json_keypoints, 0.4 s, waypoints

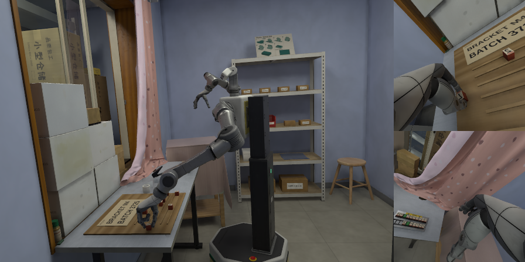R 407 -239 484, 0 0 -100, 100 0 0, 104, tips 9 -10 133, 25 112 135, 7 113 135, -11 113 131. L 219 847 32, 0 0 -100, -84 -54 0, 9, tips 15 -32 134, 17 -67 136, 7 -47 79, -11 -44 71. Base. Camera -474 1725 598, 43 -89 -14, -90 -42 -7
{"right": {"points": [406.9, -239.2, 603.7, 344.8, -239.5, 483.8, 468.5, -239.5, 483.6], "thumb": [8.8, -10.0, 133.1], "index": [24.9, 112.3, 134.9], "middle": [6.5, 112.7, 135.3], "ring": [-11.4, 113.1, 131.3]}, "left": {"points": [218.2, 847.1, 152.3, 206.4, 839.4, 32.3, 230.7, 855.0, 32.4], "thumb": [15.4, -31.8, 134.4], "index": [16.7, -66.9, 135.6], "middle": [7.2, -46.9, 79.4], "ring": [-10.7, -43.5, 71.0]}, "base": [0.0, 0.0, 0.000]}

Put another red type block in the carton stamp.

{"right": {"points": [406.8, -239.1, 603.8, 344.6, -239.2, 484.0, 468.3, -239.2, 483.7], "thumb": [8.8, -9.9, 133.1]}, "left": {"points": [218.6, 846.6, 162.7, 210.4, 841.3, 42.7, 227.3, 851.9, 42.7], "thumb": [17.4, -52.8, 127.4], "index": [19.7, -47.9, 128.6], "middle": [7.2, -47.0, 73.4], "ring": [-10.6, -43.6, 65.6]}, "base": [0.1, 0.0, 0.000]}
